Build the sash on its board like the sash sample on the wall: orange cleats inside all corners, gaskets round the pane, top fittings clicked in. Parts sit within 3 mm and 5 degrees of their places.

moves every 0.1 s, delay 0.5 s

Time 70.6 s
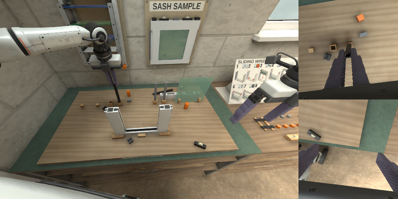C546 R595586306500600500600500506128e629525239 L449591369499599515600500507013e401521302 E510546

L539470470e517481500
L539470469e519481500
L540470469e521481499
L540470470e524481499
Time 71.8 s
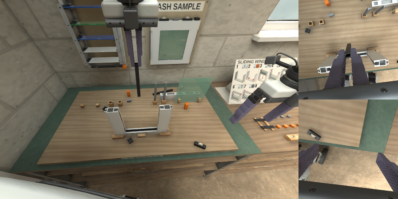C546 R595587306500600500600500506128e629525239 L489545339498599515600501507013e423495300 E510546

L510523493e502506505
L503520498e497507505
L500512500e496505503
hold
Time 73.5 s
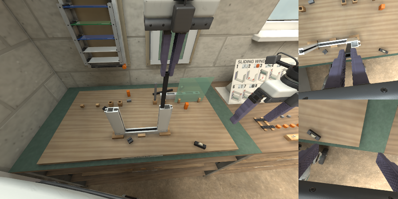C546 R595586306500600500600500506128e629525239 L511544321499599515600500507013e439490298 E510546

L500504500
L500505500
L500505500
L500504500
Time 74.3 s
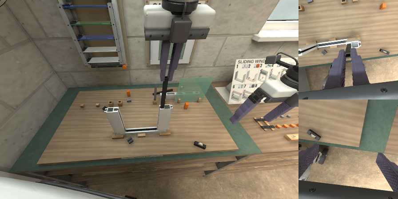C546 R595586306500600500600500506128e629525239 L511548321499599515600500507013e438491300 E510546

L500514500
L500529500
L500535500
L500534500e500510506
L500533500
L500534500
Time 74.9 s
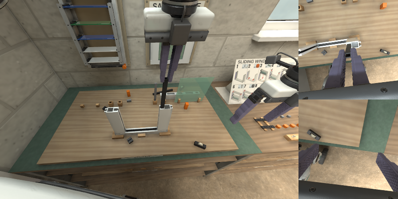C546 R595586306500600500600500506128e629525239 L511549321499599515600500507013e438492300 E510546

L500534500
L501532500
L500524500
L500516499500500501510
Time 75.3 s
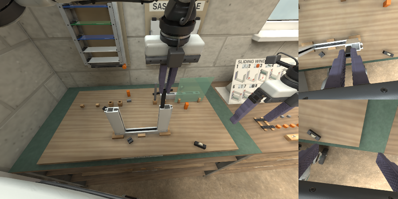C546 R595586306500600500600500506128e629525239 L511563321499599515600500507013e437497303 E510546

L500508500
hold
hold
hold
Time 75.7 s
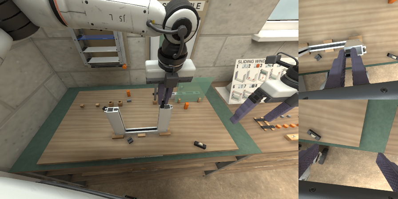C546 R595586306500600500600500506128e629525239 L512578321499599515600500507013e438503306 E510546

hold
hold
hold
L500499501
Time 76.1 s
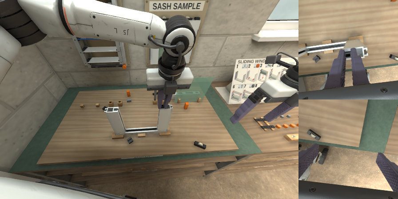C546 R595586306500600500600500506128e629525239 L511582321498599515600501507019e438505307 E510546

L499494507
L499490517501500500515
L498493532503500500500
L497500543504500500500e502504502
L496504549504500500500e503507503
L497505550505500500500e506510504
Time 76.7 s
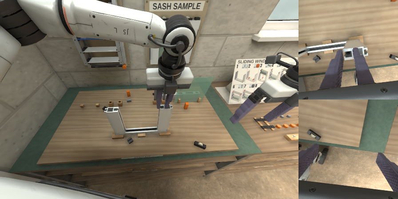C546 R595586306500600500600500506128e629525239 L511582321498599515600501507023e438505307 E510546

L497506550505500500500e509511504
L497505550505500500500e510511503
L496505550505500500500e512512503
L496505548505500500500
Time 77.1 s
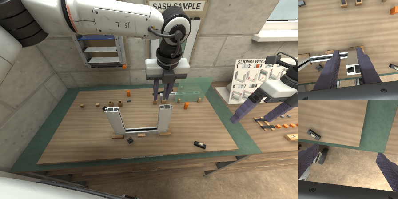C546 R595586306500600500600500506128e629525239 L511580334498598518600500507038e438505307 E510546

L498504537504500500500
L499502524503500500500
L500501512
hold
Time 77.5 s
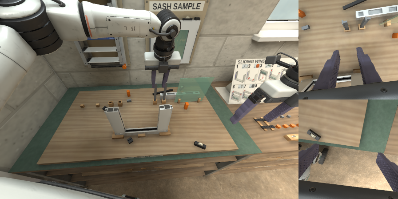C546 R595586306500600500600500506128e629525239 L509582356498597524600500507038e442510309 E510546

hold
hold
L500510500501501500500
L500521500
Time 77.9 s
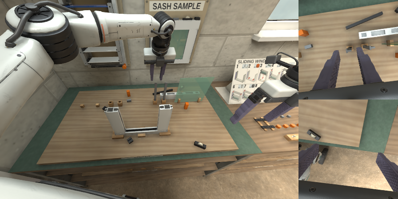C546 R595586306500600500600500506128e629525239 L508583373498596528600500507038e448515310 E510546

L500522500
L500516500
L500508500
hold
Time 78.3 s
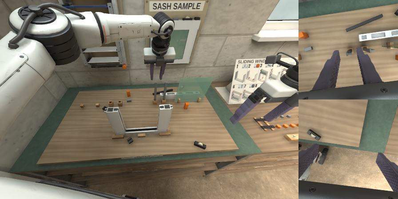C546 R595586306500600500600500506128e629525239 L508584374498596529600500507038e448516310 E510546

L500500500
L500500500500500500462
hold
L500500500
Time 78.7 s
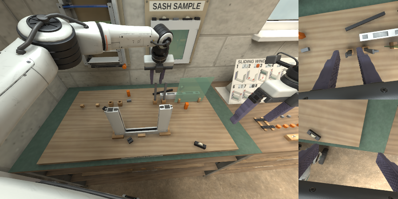C546 R595586306500600500600500506128e629525239 L508592374498595530600500506038e448519311 E510546

hold
hold
hold
hold
hold
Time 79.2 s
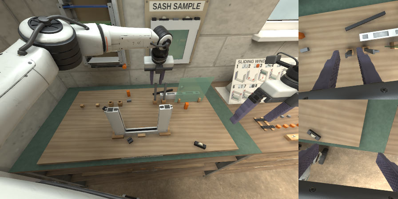C546 R595586306500600500600500506128e629525239 L508593374498595530600500506036e448519311 E510546

L500488500
L500474500
L501462499
L502456495
L504456484
L508459472
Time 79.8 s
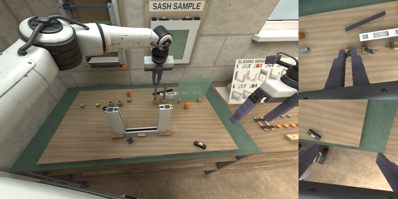C546 R595586306500600500600500506128e629525239 L508593374498595530600500506013e448519311 E510546

L510461464
L511462460500500500500
L511463460e499473487
L511463460e502473485
